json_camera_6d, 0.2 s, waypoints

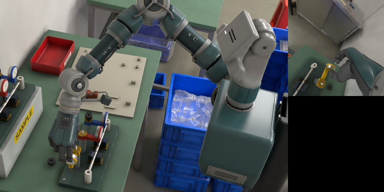R -223 168 1314, -8 67 74, -20 72 -67, 33, tips 15 23 124, 24 70 125, 7 71 125, -10 40 66, -22 39 60. Base. Camera 1183, 10 -74 -67
{"arm": {"position": [-0.223, 0.168, 1.314], "rotation": [0.976, 0.203, -0.073, -0.199, 0.718, -0.667], "gripper": 0.033, "thumb": [0.015, 0.023, 0.124], "index": [0.024, 0.070, 0.125], "middle": [0.007, 0.071, 0.125], "ring": [-0.010, 0.040, 0.066], "little": [-0.022, 0.039, 0.060]}, "base": [0.000, 0.000, 0.000]}

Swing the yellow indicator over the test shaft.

{"arm": {"position": [-0.224, 0.179, 1.325], "rotation": [0.977, 0.202, -0.070, -0.196, 0.719, -0.667], "gripper": 0.025, "thumb": [0.015, 0.027, 0.124], "index": [0.024, 0.065, 0.125], "middle": [0.007, 0.066, 0.125], "ring": [-0.010, 0.040, 0.066], "little": [-0.021, 0.040, 0.060]}, "base": [0.000, 0.000, 0.000]}
